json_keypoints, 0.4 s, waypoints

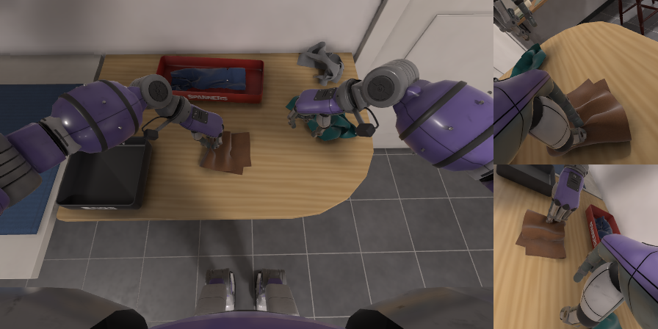R 414 -143 128, -1 0 -100, 46 89 0, 25, tips 15 19 124, 15 74 126, 6 43 74, -10 40 66. L 414 98 44, 0 0 -100, 2 100 0, 0, tips 15 -38 123, 18 -52 124, 7 -45 62, -10 -43 56. Base. Head 0 66. Camera 89 0 639, 41 0 -91, 0 -100 0
{"right": {"points": [414.4, -143.1, 247.9, 403.3, -162.8, 128.0, 424.0, -123.1, 127.9], "thumb": [14.9, 19.0, 124.4], "index": [14.9, 74.4, 125.8], "middle": [5.8, 43.1, 73.8], "ring": [-9.8, 40.2, 65.8]}, "left": {"points": [414.5, 98.0, 163.6, 414.4, 107.8, 43.6, 413.9, 87.8, 43.6], "thumb": [15.3, -37.7, 123.5], "index": [17.8, -52.1, 124.0], "middle": [6.7, -45.0, 62.3], "ring": [-10.0, -42.8, 55.8]}, "base": [0.0, 0.0, 0.000], "head": [-0.001, 1.153]}

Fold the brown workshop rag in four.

{"right": {"points": [414.3, -142.9, 247.7, 403.2, -162.6, 127.8, 423.8, -123.0, 127.7], "thumb": [14.7, 18.8, 124.3], "index": [14.6, 74.5, 125.7], "middle": [5.7, 43.4, 73.6], "ring": [-9.8, 40.2, 65.9]}, "left": {"points": [412.8, 98.7, 176.3, 412.6, 108.4, 56.3, 412.1, 88.4, 56.4], "thumb": [16.8, -49.2, 119.7], "index": [18.7, -44.1, 120.6], "ring": [-10.0, -42.9, 55.8]}, "base": [0.0, 0.2, 0.000], "head": [-0.001, 1.150]}
